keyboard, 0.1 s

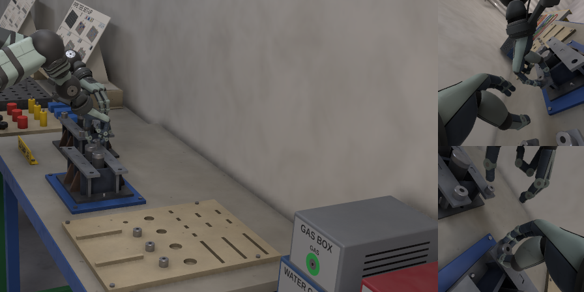R -315 680 1942, 0 100 1, 79 0 61, 19, tips 12 22 104, 21 53 106, 5 55 105, -8 36 47. L -329 625 2036, 26 94 -23, -70 34 63, 50, tips 13 -8 104, 20 -71 105, 5 -71 106, -8 -34 55. Base. Camera 1645, 2 33 94, 100 -7 0

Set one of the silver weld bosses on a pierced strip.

R> d1 r11 s4 z17 thumb 0 -2 0 index 0 3 0 middle 0 3 0 ring 0 -1 3
